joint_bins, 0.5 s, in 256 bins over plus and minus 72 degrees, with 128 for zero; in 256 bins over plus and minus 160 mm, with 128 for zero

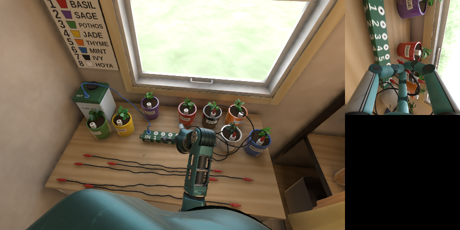R joints -29 8 115 28 -108 26, 441 288 154, 58 53 -62, 77 -11 63, 2, tips 0 -5 145, 10 6 150, -10 6 150. Torso joints 685. Base. Head 41 52. Camera 86 50 814, 47 41 -78, 66 -75 0

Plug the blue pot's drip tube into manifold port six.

124 138 103 88 132 85 43 128 128 128 128 128 128 128 128 128 128 128 128 128 128 128
